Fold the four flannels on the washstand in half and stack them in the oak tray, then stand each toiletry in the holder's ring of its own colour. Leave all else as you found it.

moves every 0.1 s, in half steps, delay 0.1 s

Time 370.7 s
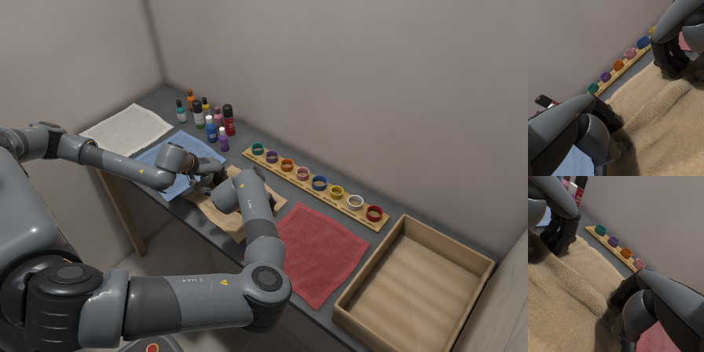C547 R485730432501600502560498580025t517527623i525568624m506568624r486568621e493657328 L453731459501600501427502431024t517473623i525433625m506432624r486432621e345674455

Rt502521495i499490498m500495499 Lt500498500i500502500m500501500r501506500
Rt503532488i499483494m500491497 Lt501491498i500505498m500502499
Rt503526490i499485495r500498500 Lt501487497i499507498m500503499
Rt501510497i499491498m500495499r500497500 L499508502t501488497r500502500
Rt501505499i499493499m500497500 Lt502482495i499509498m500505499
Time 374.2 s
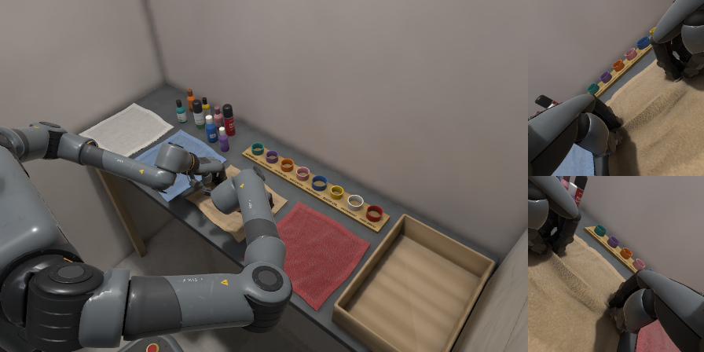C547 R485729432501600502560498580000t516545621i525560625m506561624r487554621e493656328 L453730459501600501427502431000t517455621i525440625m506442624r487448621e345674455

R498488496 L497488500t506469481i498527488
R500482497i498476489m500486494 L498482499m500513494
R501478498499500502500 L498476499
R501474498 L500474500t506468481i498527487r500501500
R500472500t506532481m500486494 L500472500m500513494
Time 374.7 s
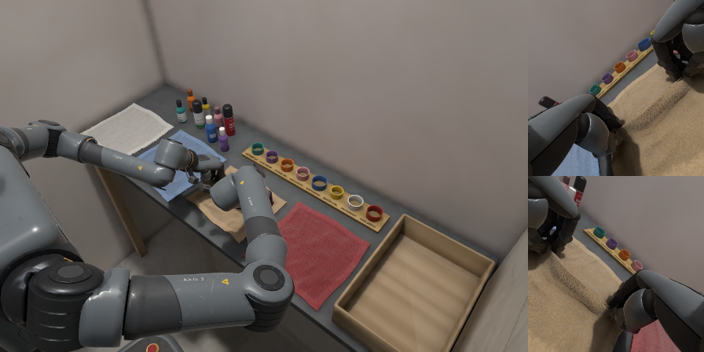C547 R485724431500600501560499580000t516545621i525559625m506561624r487554621e494654327 L453725459501600501427501431000t517456621i525441625m506442624r487448621e344673456

R500470500i498476489 L499470502
R502470501 L500468500
R502470501r500499500 L500470500t506467480
R500470500i498475488 L500470500
R501470498 L500470503
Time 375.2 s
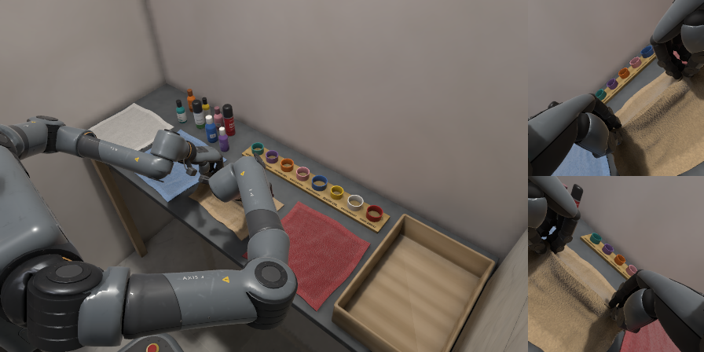C547 R485717432500600501560499580000t516546621i525559625m506561625r487553621e495650327 L453718459501600501427501431000t517456621i525441625m506442624r487449621e344670457

R501470498 L500470503499500502500
R502470501497498500500 L500470500e504482511
R502470501 L500468500
R502470501 L500470500
R501470498 L500470500
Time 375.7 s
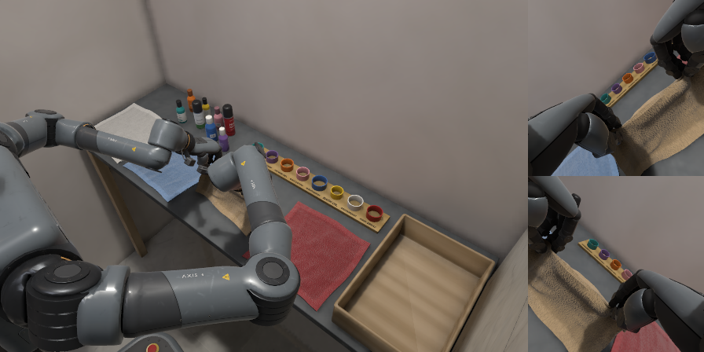C547 R485709432500600500559500580000t516546621i525559625m506561625r487553621e496646327 L453710459500600500427500431000t517456621i525441625m506442624r487449621e345666459

R501470498 L500470500
R500470500 L500470500
R500470500 L500470500
R500470500 L499470502
R502470501 L499470502
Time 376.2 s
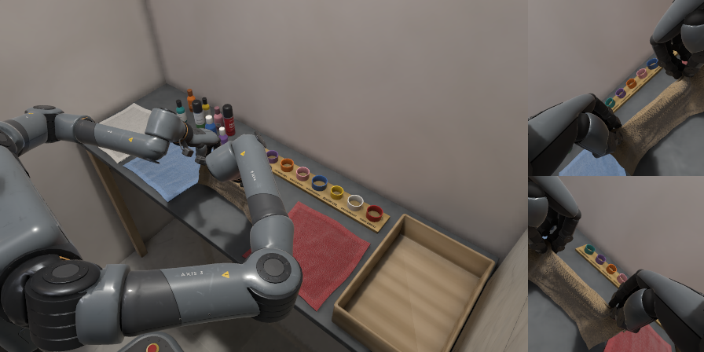C547 R485701432500600500559500580000t516546621i525559625m506561625r487553621e497642326 L453702459500600500427500431000t517456621i525441625m506442624r487449621e346664461

R502468501 L500468500
R501468498 L500470500499502502500
R501470498499500502500 L500470500
R500470500 L500470500
R502470501 L500470500
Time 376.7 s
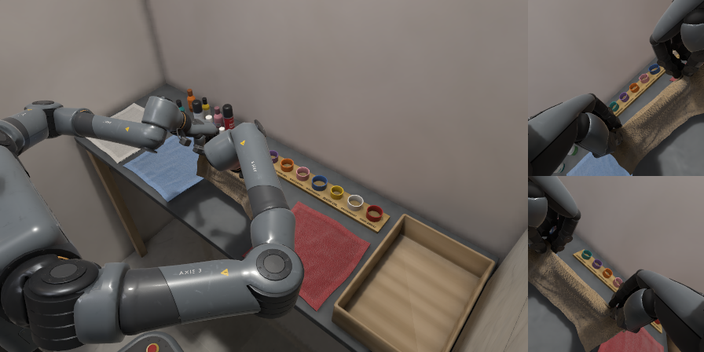C547 R485692432500600499559501580000t516546621i525559625m506561625r487553621e498638326 L453693459500600500427500432000t517456621i525441625m506442624r487449621e347661462

R500472500 L500470500
R501474498 L500472500e505484507
R501476498e500498500 L500476500
R500478500 L499480502
R499482502 L499482502
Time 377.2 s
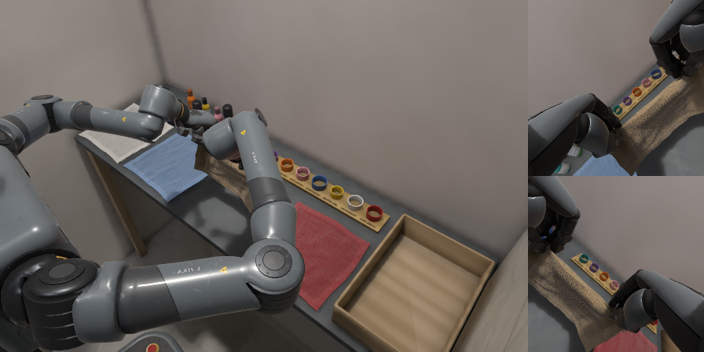C547 R486685432499600499559501580000t516546621i525559625m506561625r487553621e498637326 L453686459500600500427499432000t517456621i525441625m506442624r487449621e348658464

R500486500 L500486500
R500490500 L500490500
R500494500 L500494500
hold
hold
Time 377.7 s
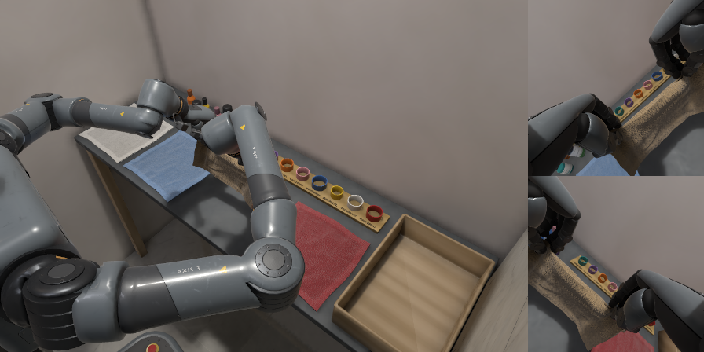C547 R485682432500600499559501580000t516546621i525559625m506561625r487553621e498636327 L453683459500600500427500432000t517456621i525441625m506442624r487449621e349657464

hold
hold
hold
R501500498
hold
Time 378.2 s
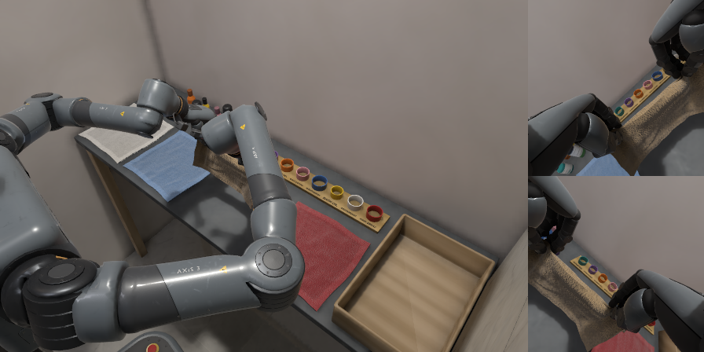C547 R485682432500600499559501580000t516546621i525559625m506561625r487553621e498636327 L453683459500600500427500432000t517456621i525441625m506442624r487449621e349657464

hold
hold
hold
hold
hold
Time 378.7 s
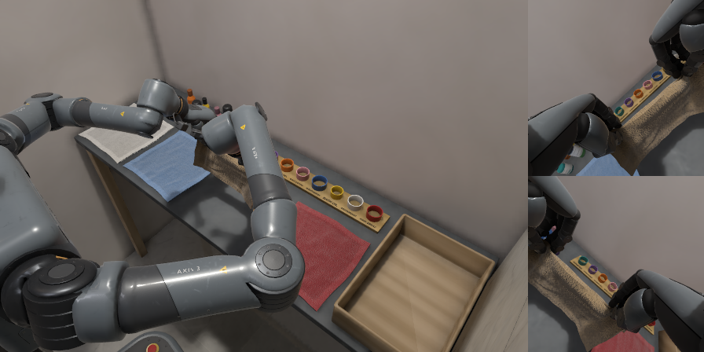C547 R486682432500600499559501580000t516546621i525559625m506561625r487553621e498636326 L453683459500600500427500432000t517456621i525441625m506442624r487449621e349657464

hold
hold
hold
hold
hold
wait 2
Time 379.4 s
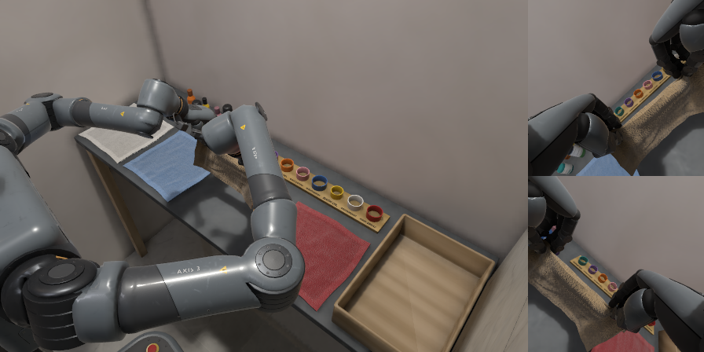C547 R486682432500600499559501580000t516546621i525559625m506561625r487553621e498636326 L453683459500600500427500432000t517456621i525441625m506442624r487449621e349657464

R497498500500502500500 L500498503
R497498500500506500500 L500498506499504502500
R496498502500506500500 L501498508500506500500
R493498502500508500500 L501498511500508500500
R493496502500510500500 L501496514500512500500
R492496503500512500500m500485493 L504496517500512500500
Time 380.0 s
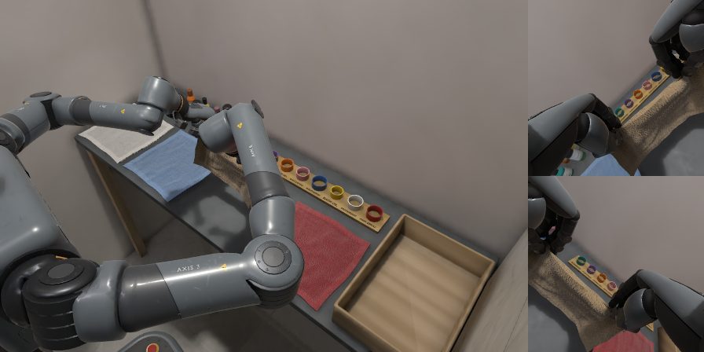C547 R484682432499600500565501576000t516546621i525559625m506561625r487553621e498635329 L454683462499600500423499437000t517456621i525441625m506442624r487449621e348656464

R489496504498514499500 L504496520500514500500
R486494504500516500500 L504496520500516500500
R486494504500516500500 L503496521500516500500
R485496505500516500500 L504496520500516500500m500513494
R486496507500516500500 L504496520498516499500
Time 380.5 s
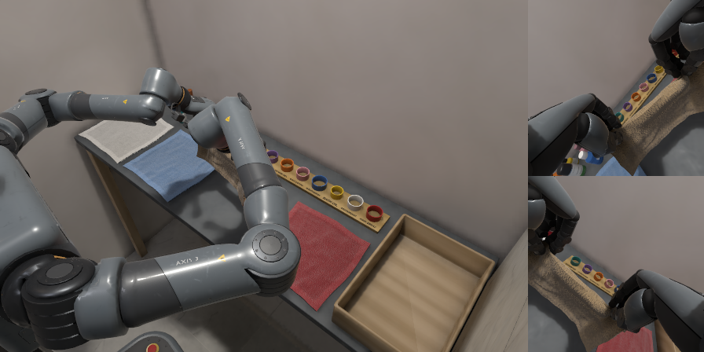C547 R481681433499600499574501567000t515546621i525559625m506560625r487553621e496634334 L455682467499600500415499447000t517456621i525441625m506442624r487449621e346654465

R488494505501516498500 L506496518498516499500
R488494505501516498500 L507496519500516500500
R485496505500516500500 L507494519500516500500
R485496508500516500500 L506494518501516498500
R485496508500516500500 L506494518501516498500
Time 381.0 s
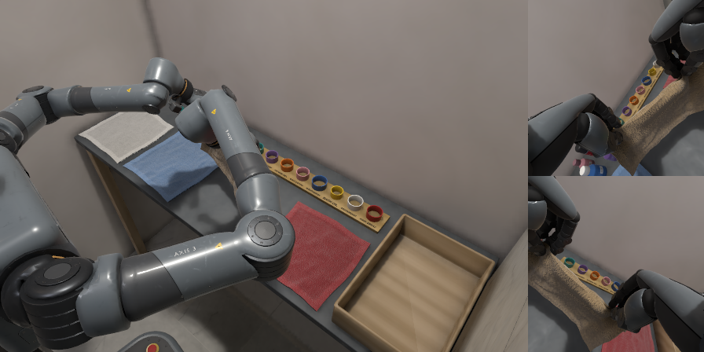C547 R477679435500600500584500555000t515546620i525558625m506560625r487553621e494633340 L457681472499600500408499460000t517456621i525441625m506443624r487449621e346652465

R484496507498516499500 L506496518500516500500
R484494507500516500500 L507496516500516500500
R485494508500516500500 L507496516498516499500
R485496508500516500500 L507494516498516499500
R485496508500516500500 L508494515500518500500
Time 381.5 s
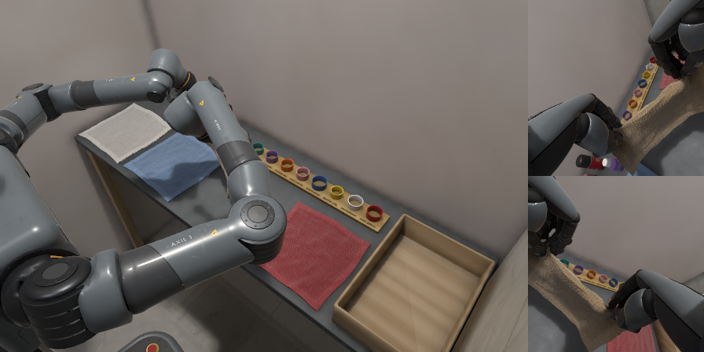C547 R473678438500600500591500541000t514546620i524558625m506560625r487553621e491633348 L458680477500600500403500474000t518456621i525441625m506443624r487449621e347651466

R485496508500516500500 L508496515500518500500
R485496508500516500500 L507498516500516500500
R484496510500516500500e485486527 L507496514500516500500
R487496510500516500500e484482525 L505494512500514500500m500513494e510490503
R487494510500514500500e486486522 L505496512500512500500
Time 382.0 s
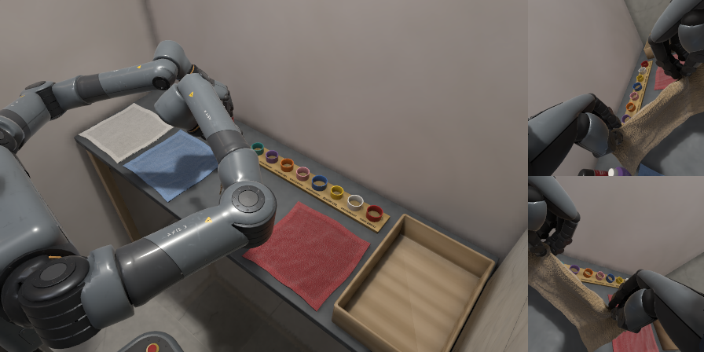C547 R469677440500600500596500527000t514546620i524558624m506561625r487553621e487630355 L461678481500600500401500490000t518456621i525441625m506443624r487449621e350650467

R489496507500510500500e487484518 L507496511500512500500
R490498505500508500500e490484518 L505500507500510500500
R493498505500506500500e491486513 L503498505500508500500
R496498505500506500500e492484509 L502498504
R496498502e496494505 L502500501500502500500
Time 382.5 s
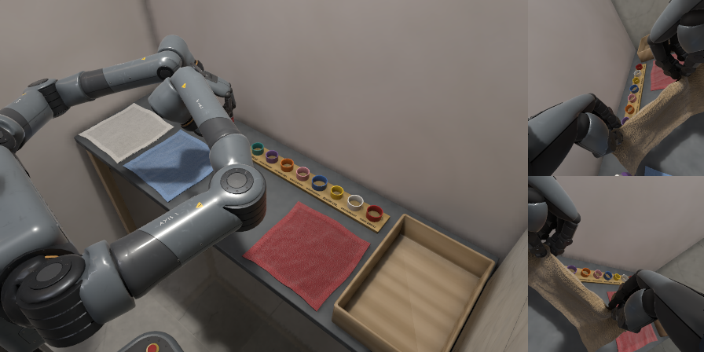C547 R467677442500600500598500518000t514546620i524558624m506561625r487553621e484626359 L462678483500600500400500499000t518456621i525441625m506443625r487449621e352649467

Re499496502 L500498500
hold
hold
hold
hold
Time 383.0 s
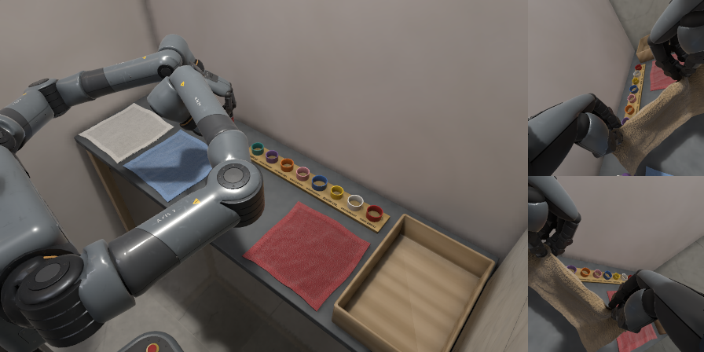C547 R467676442500600500599500517000t514546620i524558624m506561625r487553621e484626359 L462678483500600500400500499000t518456621i525441625m506443625r487449621e352649467

B501500498
B504500491
B509500479
R506502500 B514500466
L508502499 B519499455
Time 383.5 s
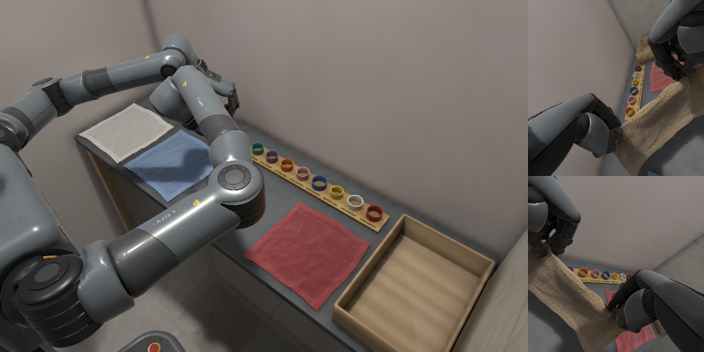C547 R471676440500600500599500513000t514546620i524557624m506561625r487553621e487626355 L468677482500600500400500503000t518456621i525441625m506443625r487449621e362649470

R507502498 B523499446
L505502497 B527498438
Li498528487 B530498433
Lr500501500 B532498427
R503500497t509531481m500485493 B534498424
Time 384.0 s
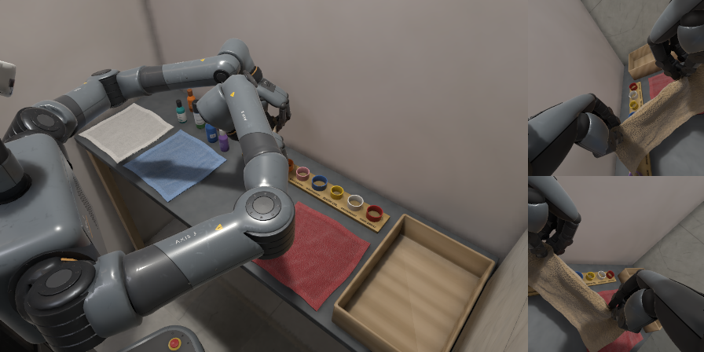C547 R503676424500600500600500491000t513546620i524557624m506561625r487553621e500626336 L510678465500600500403500525000t518456621i525441625m506443625r487449621e405649477

L501498498500502500500 B535497421
B534497421
L501498496 B533497424
B532498429
Rm500484493 B530498434
